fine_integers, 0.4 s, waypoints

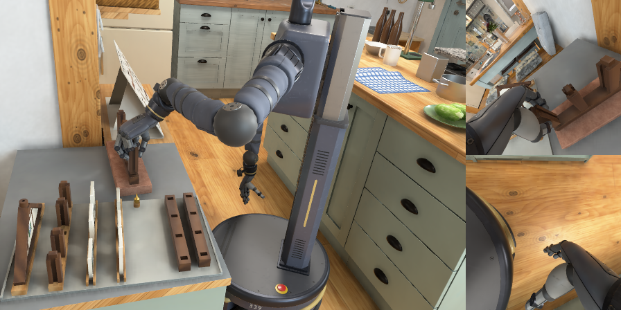R 121 -309 288, -65 17 -74, 69 -29 -67, 96, tips 15 -12 123, 21 106 124, 4 106 125, -13 107 122, -28 104 102. L 433 380 823, -1 1 -100, -84 -54 0, 20, tips 15 -30 124, 23 -65 125, 6 -65 125, -11 -43 56, -22 -42 51. Base. Camera -10 1325 1413, 14 -87 -48, -97 -22 12
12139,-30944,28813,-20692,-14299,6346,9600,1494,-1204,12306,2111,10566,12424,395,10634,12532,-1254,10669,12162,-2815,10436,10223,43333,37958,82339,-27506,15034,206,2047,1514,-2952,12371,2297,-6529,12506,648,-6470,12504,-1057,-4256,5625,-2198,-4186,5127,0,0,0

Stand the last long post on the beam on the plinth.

12122,-30940,28817,-20691,-14298,6347,9600,1492,-1200,12307,2112,10562,12425,393,10631,12533,-1256,10666,12164,-2816,10434,10224,43148,37972,81264,-27518,15022,205,550,1654,-5137,11583,2161,-5386,12171,589,-5310,12054,-1031,-4244,5626,-2143,-4146,5167,-3,1,-5
